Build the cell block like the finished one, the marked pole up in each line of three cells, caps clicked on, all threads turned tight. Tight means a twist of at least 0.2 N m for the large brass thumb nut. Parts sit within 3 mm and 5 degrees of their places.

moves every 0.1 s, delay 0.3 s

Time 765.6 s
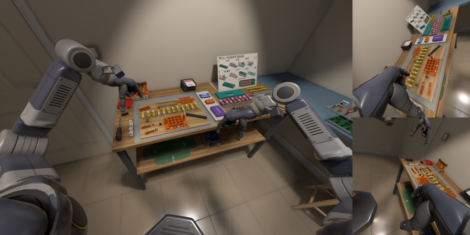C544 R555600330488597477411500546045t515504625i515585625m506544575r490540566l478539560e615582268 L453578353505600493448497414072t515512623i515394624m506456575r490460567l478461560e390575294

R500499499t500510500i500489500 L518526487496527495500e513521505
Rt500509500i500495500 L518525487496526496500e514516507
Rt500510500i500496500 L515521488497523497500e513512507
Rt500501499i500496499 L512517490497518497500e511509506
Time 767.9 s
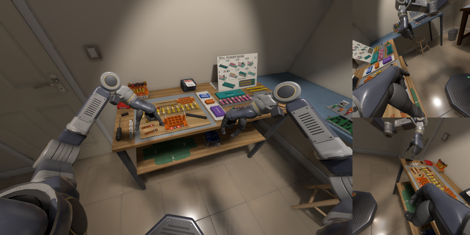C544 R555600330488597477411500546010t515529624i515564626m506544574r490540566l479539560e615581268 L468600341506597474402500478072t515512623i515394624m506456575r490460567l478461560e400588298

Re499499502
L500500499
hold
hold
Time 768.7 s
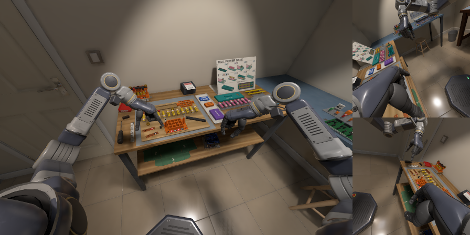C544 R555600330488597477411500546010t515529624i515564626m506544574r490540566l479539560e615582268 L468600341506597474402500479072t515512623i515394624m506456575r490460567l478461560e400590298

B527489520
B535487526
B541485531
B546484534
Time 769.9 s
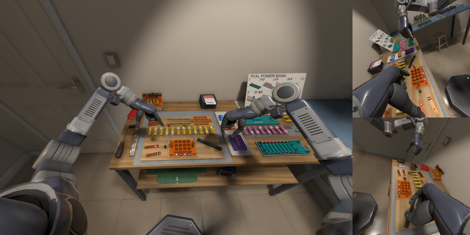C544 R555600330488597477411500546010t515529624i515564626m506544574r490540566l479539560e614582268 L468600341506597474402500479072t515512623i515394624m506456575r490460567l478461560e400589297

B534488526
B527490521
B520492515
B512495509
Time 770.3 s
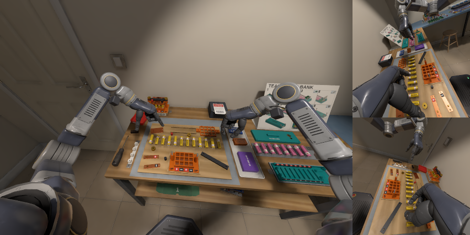C544 R555600330488597477411500546010t515529624i515564626m506544574r490540566l479539560e614582267 L468600341506596474402500479072t515512623i515394624m506456575r490460567l478461560e399589297

hold
hold
hold
hold
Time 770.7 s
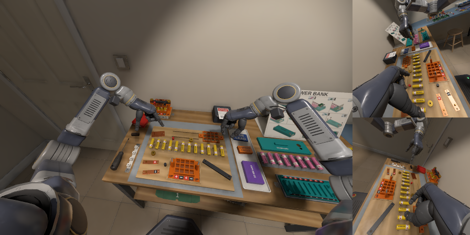C544 R555600329488597477411500546010t515529624i515564626m506544574r490540566l479539560e614582267 L468600341506596474402500479072t515512623i515394624m506456575r490460567l478461560e400590296

hold
hold
hold
hold
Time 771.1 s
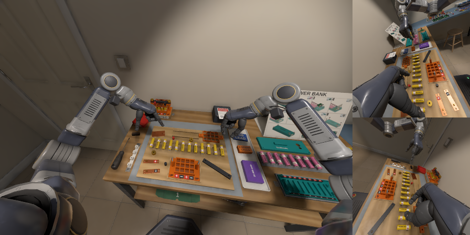C543 R555600330488597477411500546010t515529624i515564626m506544574r490540566l479539560e615582269 L468600341506597475402500478072t515512623i515394624m506456575r490460567l478461560e400590298

R499500498 L499500498t500499500i500501500
R498503501500499500500 L499504501500501500500t500491502i500509502
R497509504499497501500 L499509504499503499500t500488501i500512501
R495517509497494502500 L498517509497505498500t500486501i500515501
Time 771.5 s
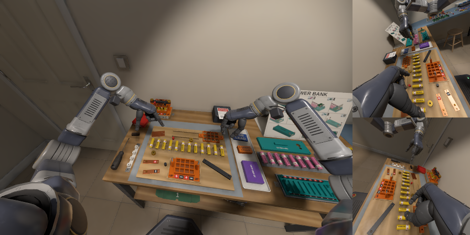C544 R555600330488597477411500546010t515529624i515564626m506544574r490540566l479539560e614582268 L468600341506597475402500479071t515512623i515395624m506456575r490460567l478461560e400590298

R493524513496492502500 L496524513496507497500t500489500i500512500
R492527514496491502500 L495527514496509497500t500489500i500512500
R492527513497491501500 L495526513497509498500t500489500i500512500
R493521511498493501500 L496521510498506498500t500489500i500512500
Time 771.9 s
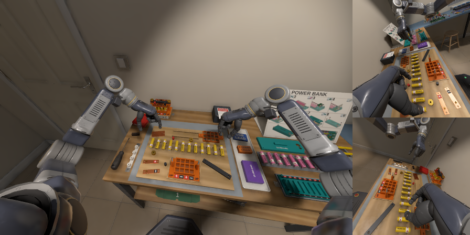C544 R553608334488595472408500539010t515529624i515564626m506544574r490540566l479539560e610585274 L467608345506595470401502486047t515496625i515412625m506456575r490460567l478461560e403592299

R495516508498495501500e489499514 L497516507498505499500t500490500i500512500
R494519509497494501500e485498517 L497519509497506499500t500491500i500512500
R493524512497492501500e478500522 L496524513497508498500t500491500i500505500
R492528514497491501500e474499525 L495527514496508498500t500497500
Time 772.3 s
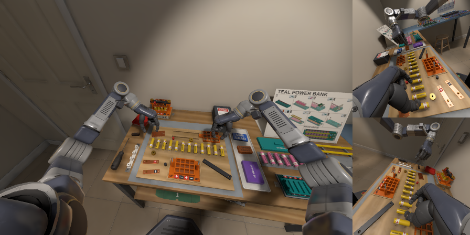C544 R550618339490594466404499528010t515529624i515564626m506544574r490540566l479539560e604586280 L465618350506593465400505497027t515483625i515427626m506456574r490460567l478461560e408592302

R491527514496491501500 L496526514496508499500t500496499i500507499m500500499r500500499l501500499
R494518510497494501500 L497518510498506499500t500497500i500503500m500500499l501500500
R497510505499497501500 L498510504499504499500t500495499i500504499
R499504501500498500500 L499504500t500489498i501508498m500500498r500500498l500500498
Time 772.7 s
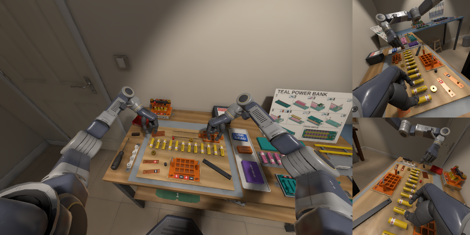C544 R546629345493591459401499515010t515529624i515564626m506544574r490540566l479539560e593586290 L463629356504591458401508508016t515476625i516434625m506456574r490460566l479461560e417589309

Lt500499500i499500500m500500501r499500500l499500500
Lt500496499i500503499m500500499r500500499l500500499
Lt500503501i499494501m500500502r500500501l500500501
Lm500500501
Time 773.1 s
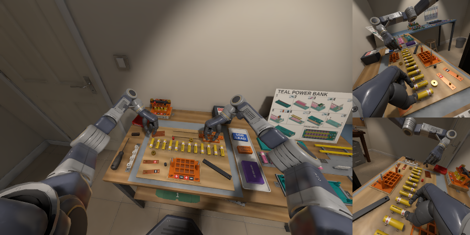C544 R546632347494590458401498511010t515529624i515564626m506544574r490540566l479539560e589585294 L463632358503590457401509512004t515468623i516441624m506456573r490460565l479461559e421588312

R500503498
R500508497
R500516497501501500500
R499521497
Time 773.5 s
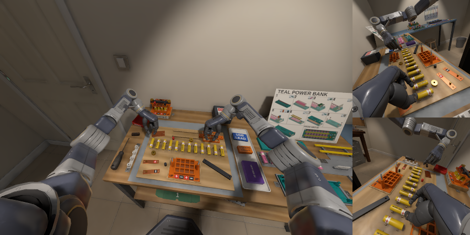C544 R546633347494591458401499512010t515529624i515564626m506544574r490540566l479539560e589585293 L463632358503590457401509512009t515470624i515436625m506456574r490460566l478461559e421588312

R499520497
R500516498
R500512498
R499507499
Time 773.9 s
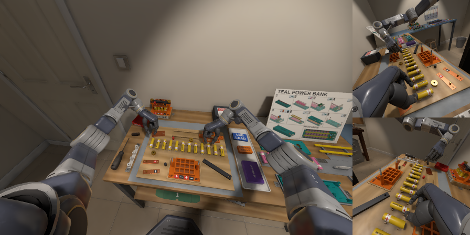C544 R545641346493591459401498513010t515529624i515564626m506544574r490540566l479539560e588589292 L463632358503590457401509512010t515471624i515436625m506456574r490460566l478461560e421588312

R500503499
hold
hold
hold
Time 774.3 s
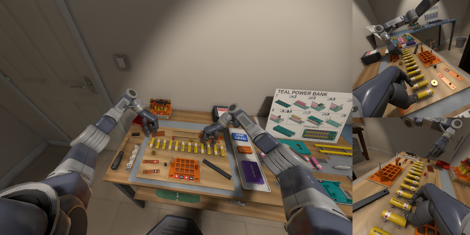C544 R545645346493591459401498512010t515529624i515564626m506544574r490540566l479539560e587591292 L463632358503590457401509512010t515471624i515436625m506456574r490460566l478461560e421588312

Rt500505500i500495500
hold
Rt500505500i501494500
Rt500504499i501495499
Rt501510496i502489496m500500497r500500498l500500498
Rt502516494i503484493r500500497l501500497
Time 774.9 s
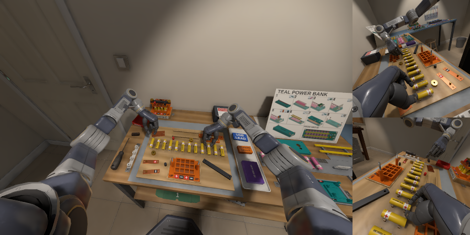C544 R545645346493591459401498513006t515532625i515562626m506544574r490540566l479539560e587591292 L463632358503590457401509512010t515471624i515436625m506456574r490460566l478461560e421588312

R500494498t502518494i503484494m500500497r500500497
R499488498i502484494m500500497r500500497l501501497
R499478495501500500500m500500497r500500497e510492498
R498470492502502499500m500500497r500500497l500500498
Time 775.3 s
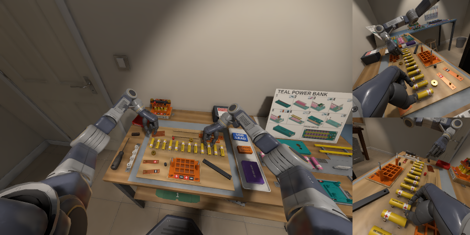C544 R545645346493591459401498513004t515532624i516560625m506544572r490540564l479539558e587590292 L463632358503590457401509512010t515471624i515436625m506456574r490460566l478461560e421588312

R496470489507506497500m500500497r500500497l500500498
R493475486512510496500
R490479483515513495500m500500497r500501497l500501498
R487481481517515493500
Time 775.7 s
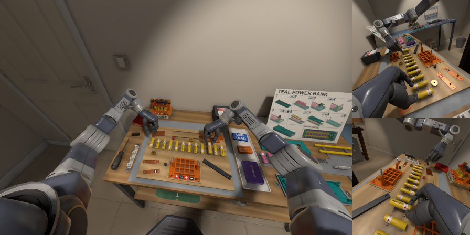C544 R545635344494592462401500515004t515533624i516560625m506544568r490540560l479540555e595589287 L463632358503590457401509512010t515471624i515436625m506456574r490460566l478461560e421588311

R485481480518516492500m500500497l500501498
R483481479518516491500r499501499e517497478
R482482479517515491500
R483486481514513492500
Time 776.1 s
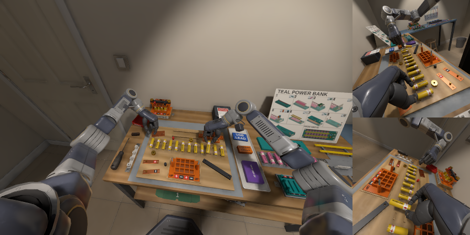C544 R540626338498599486407503536004t515533624i516560625m506544565r491541557l479541552e607592273 L463632358503590457401509512010t515471624i515436625m506456574r490460566l478461560e421588312

R484488483511512491500m500501499r500502499l500501499
R482488482511513489500
R478487480513515486500
R474486478515517484500
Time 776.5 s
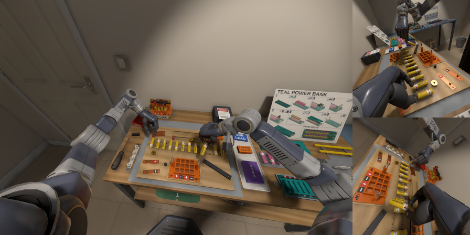C544 R533620331511599510417504556004t515533624i516560625m506544563r490542557l478541551e610589271 L463632358503590457401509512010t515471624i515436625m506456574r490460566l478461560e421588312

R471485478515518483500
R472487480512517483500e430469561
R476492483510515485500e430466547
R483501486508511489500e444474528
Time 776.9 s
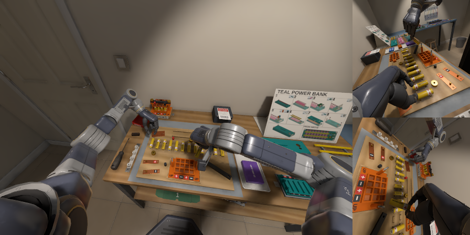C544 R524614323537590524434507575005t515533624i516560625m506545563r490543556l478542551e595581291 L463632358503590457401509512010t515471624i515436625m506456574r490460566l478461560e421588312

R490512486505506494500e463482514
R496523487e481486507
R500525490500501499500e490491504
R502519493e494494502
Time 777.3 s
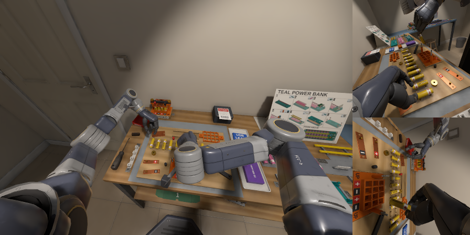C544 R516612316558577527451506587005t515533624i516560625m506545563r490543556l478542550e572569306 L463633358503590457401509512010t515471624i515436625m506456574r490460566l478461560e422588312

R501511495e497495501
R500504497
hold
hold
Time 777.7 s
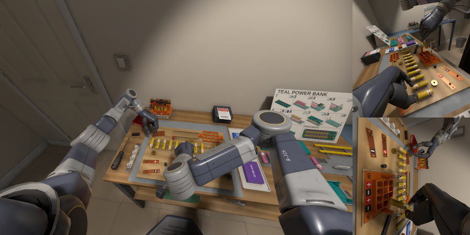C544 R515621312560576527453506588005t515533624i516560625m506545563r490543556l478542550e567565307 L463632358503590457401509512010t515471624i515436625m506456574r490460566l478461560e421588312

R501500498
R500503498499500501500e502498500 L501501498
R499510497499500502500e498496500 L500504498
R498514496500500502500e495496501 L500510498
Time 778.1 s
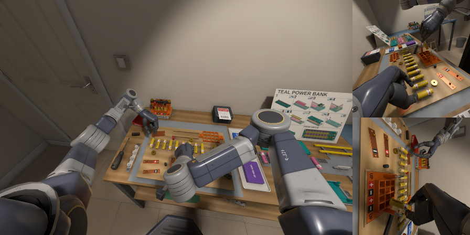C544 R515622312560576526453506588005t515533624i516560625m506545563r490543556l478542550e567565307 L463632358503590457401509512010t515471624i515436625m506456574r490460566l478461560e421588312

R498512496e494498501 L500517497
R498509496 L500521496
R499507498 L500519497
R501506499 L501515498500500501500
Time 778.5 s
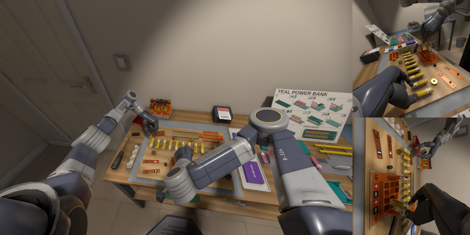C544 R514627311558577526453506588005t515533624i516560625m506545563r490543556l478542550e565564308 L463637358503590457401509512010t515471624i515436625m506456574r490460566l478461560e422589312

R502504499502500499500 L501510499
R501503499504500496500 L501506499
R498503496506500492500t503518494e474494504
R495503494508500490500e460487504
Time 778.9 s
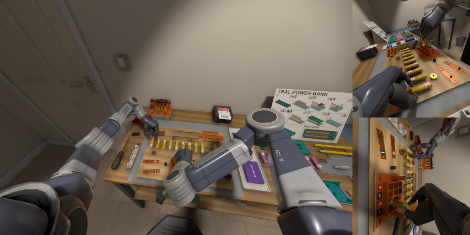C544 R514629311558577527453505588005t515533624i516560625m506545563r490543556l478542550e563565308 L463644357502590457401508512010t515471624i515436625m506456574r490460566l478461560e424591312

R493503493509498490500e457489501
R493504493507496492500e464494498
R495504493504494497500
R497503494500494502500
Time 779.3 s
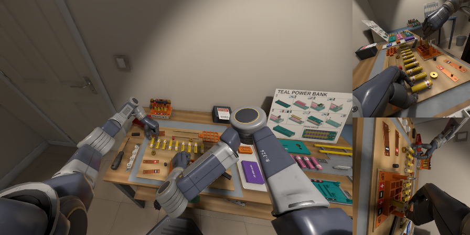C544 R513631310568564536452502588005t515533624i516560625m506545563r490543556l478542550e548563309 L463645357502590457401508512010t515471624i515435625m506456574r490460566l478461560e425591312

R500503497497496506500
R501501499495497509500 L501499498
R501500498493498511500
R501501498494498509500
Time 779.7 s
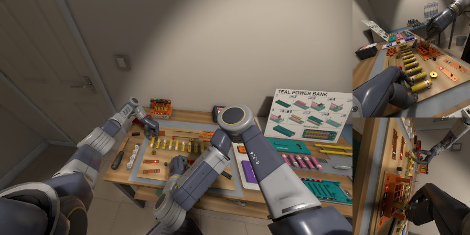C544 R511632308564564542445500584005t515533624i516560625m506545563r490543556l478542550e545562309 L463645357502590457401508512010t515471624i515435625m506456574r490460566l478461560e425591312

Rt503513496i502489496
Rt503508498i501494498
R500500499500500501500
Rm500500501l500500501
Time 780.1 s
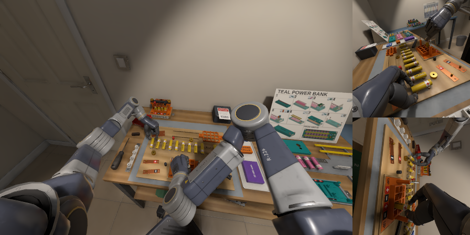C544 R510632308555574538443500582004t515533624i516560625m506545563r490543556l478542550e553560309 L463645357502590457401508512010t515471624i515435625m506456574r490460566l478461560e425591312

Rt501507498
hold
hold
R501499499 L501499498
hold
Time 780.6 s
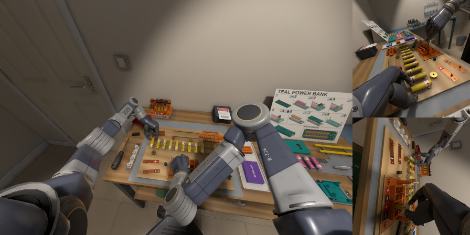C544 R510633308554575538443499582005t516533624i516561625m506545563r490543556l478542551e553560309 L463645357502590457401508512010t515471624i515435625m506456574r490460566l478461560e425591312

R501500499 L501499498
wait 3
Re506509499
Re516524498
Re521533496
Re520536493
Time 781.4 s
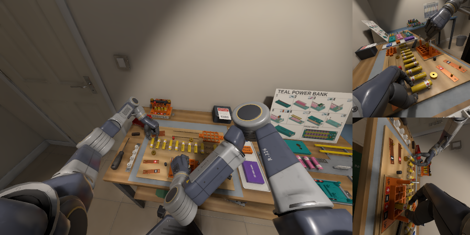C544 R510633308554575538443499582005t516533624i516561625m506545563r490543556l478542551e554562309 L463645357503590457401508512010t515471624i515435625m506456574r490460566l478461560e425591311

Re518535491
Re516533489
Rt500506498i501493498r500500501e515532488 Lt500498500i500501500
Rt500503499i500497499r500499500 Lt500495500i501504500
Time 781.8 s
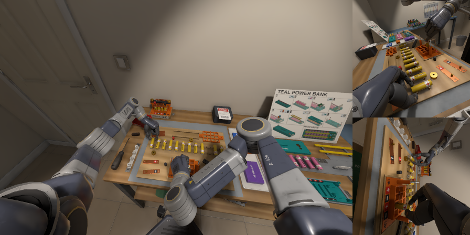C544 R510633308554575538443499582005t516533624i516561625m506545563r490543556l478542551e562577306 L463645357502590457401508512010t515471624i515435625m506456574r490460566l478461560e425591311

R501499499500500500500t500499500i500501500r500500499 L501499498501500500500
Rt500498500i500502500r500500499 Lt500496500i500505500
Rt500497500i500502500 Lt500498499i500502499
R500497499i500502500 Lt500492497i501508497m500500498r500500499l501500499
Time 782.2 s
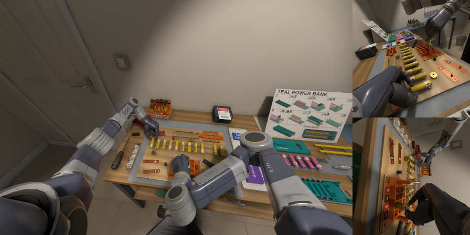C544 R511633308555575538443499582006t516532624i515562625m506545563r490543556l478542551e566586303 L463645357502590458401508512006t515468624i516437626m506456574r490460566l478461560e424592311

R501492499m500500501r500500501l500500501 Lt501486495i502514495m500500497r500500497l501500497
R501482500m500498503r500500503l501498503 L500495498t501484495i502516495m500500497
R501472502t499499500m500499503r500499503l500499503 L500490498m500500497r500500497l501500497
R506472506499496501500m500498505r500498506l501498505e517481502 L501480496500499500500m500500497r500500497e491495499
